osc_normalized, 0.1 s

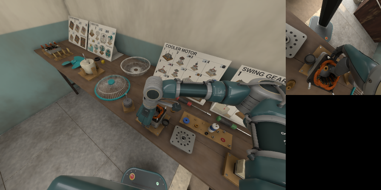R 380 23 83, 44 -14 -89, -81 35 -46, 32, tips 14 25 124, 24 74 125, 6 70 124, -10 42 57, -22 41 52. Base. Camera 129 14 564, 63 13 -76, 20 -98 0

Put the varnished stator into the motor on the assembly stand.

[0.000, 0.000, 0.000, 0.000, 0.000, 0.000, 0.05, 0.000, 0.000, 0.000, 0.000, -0.011, 0.000, 0.003, 0.007, 0.000, 0.000, -0.001, 0.014, 0.000, -0.001, 0.007, 0.000, 0.000, 0.000]
